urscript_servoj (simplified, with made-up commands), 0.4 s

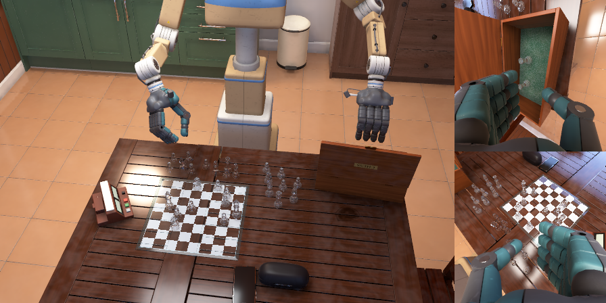R joints 13 16 92 41 -75 49, 575 -199 205, 43 44 -79, 70 -71 -1, 33, tips 0 -31 181, 43 28 184, 14 28 184, -14 28 184, -43 28 184. L joints -16 50 95 53 -42 -4, 437 531 162, 59 -4 -81, -81 0 -59, 49, tips 0 39 181, 43 -36 183, 14 -36 183, -14 -36 183, -43 -36 183. Torso joints 699. Camera 1947 221 1353, -74 -12 -66, -14 99 -2
right: servoj([0.2209, 0.2746, 1.6042, 0.7171, -1.3036, 0.8616])
right: rq_move(201)
right: set_thumb([0.000, -0.031, 0.181])
right: set_index([0.043, 0.028, 0.184])
right: set_middle([0.014, 0.028, 0.184])
right: set_ring([-0.014, 0.028, 0.184])
right: set_little([-0.043, 0.028, 0.184])
left: servoj([-0.2776, 0.8665, 1.6577, 0.9327, -0.7303, -0.0659])
left: rq_move(175)
left: set_thumb([0.000, 0.039, 0.181])
left: set_index([0.043, -0.036, 0.183])
left: set_middle([0.014, -0.036, 0.183])
left: set_ring([-0.014, -0.036, 0.183])
left: set_little([-0.043, -0.036, 0.183])
set_torso([0.699])

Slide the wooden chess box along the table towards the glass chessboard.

left: servoj([-0.2730, 0.8434, 1.6216, 0.9653, -0.7377, -0.2260])
left: rq_move(174)
left: set_thumb([0.000, 0.039, 0.180])
